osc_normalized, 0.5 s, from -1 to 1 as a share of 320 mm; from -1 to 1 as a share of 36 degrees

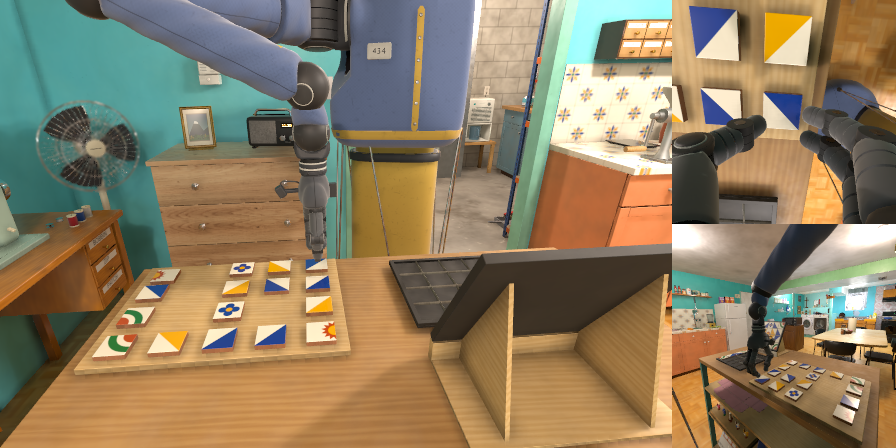R 484 -173 918, 0 1 -100, -97 -25 0, 38, tips 0 -31 177, 15 29 178, -15 30 178. Camera 1231 0 1296, -91 -15 -39, -16 99 -2

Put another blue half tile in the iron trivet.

[0.001, -0.009, -0.006, 0.000, 0.000, 0.000, 0.49, 0.000, 0.000, 0.000, 0.000, 0.000, 0.000, 0.000, 0.000, 0.000]
